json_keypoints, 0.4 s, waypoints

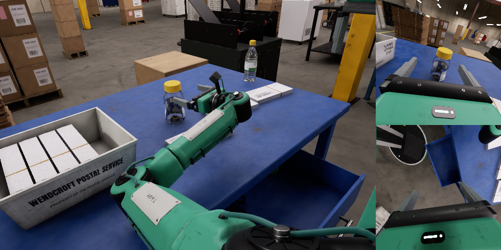R 501 3 1244, 0 0 -100, 82 58 0, 110. L 755 396 1044, 65 76 -8, 76 -64 6, 110. Camera -37 312 1392, 85 10 -51, 9 -99 -5
{"right": {"points": [501.3, 3.1, 1364.4, 448.1, -34.5, 1244.4, 554.3, 40.4, 1244.3]}, "left": {"points": [677.1, 304.4, 1052.7, 804.3, 353.7, 1047.5, 705.1, 437.4, 1039.7]}}

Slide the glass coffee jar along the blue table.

{"right": {"points": [504.0, 3.9, 1361.7, 439.3, -4.5, 1241.9, 568.2, 11.7, 1241.5]}, "left": {"points": [722.4, 292.3, 1021.4, 847.8, 346.2, 1021.0, 745.7, 426.7, 1021.2]}}
